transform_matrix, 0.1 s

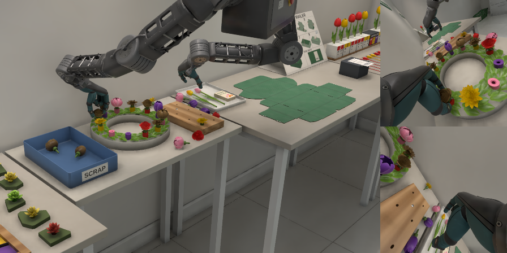R 313 -213 146, -15 -48 -87, 95 -30 0, 47, tips 15 4 125, 15 89 125, 6 44 75, -10 41 66. L 547 117 82, 0 0 -100, 35 94 0, 20, tips 15 -22 124, 15 -71 126, 6 -44 74, -10 -40 66. Base. Camera -508 1560 866, 38 -82 -43, -90 -44 4
right matrix: 0.262 0.954 -0.146 0.313 0.825 -0.300 -0.478 -0.213 -0.500 0.005 -0.866 0.146; gripper: 0.047; thumb: 0.015 0.004 0.125; index: 0.015 0.089 0.125; middle: 0.006 0.044 0.075; ring: -0.010 0.041 0.066
left matrix: -0.937 0.348 0.000 0.547 0.348 0.937 -0.002 0.117 0.000 -0.002 -1.000 0.082; gripper: 0.020; thumb: 0.015 -0.022 0.124; index: 0.015 -0.071 0.126; middle: 0.006 -0.044 0.074; ring: -0.010 -0.040 0.066
base: 0.000 0.000 0.000

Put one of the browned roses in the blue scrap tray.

right matrix: 0.262 0.954 -0.146 0.314 0.825 -0.300 -0.478 -0.213 -0.500 0.005 -0.866 0.146
left matrix: -0.937 0.348 0.000 0.547 0.348 0.937 -0.002 0.117 0.000 -0.002 -1.000 0.083; gripper: 0.005; thumb: 0.015 -0.028 0.123; index: 0.016 -0.064 0.124; middle: 0.006 -0.044 0.072; ring: -0.010 -0.040 0.064
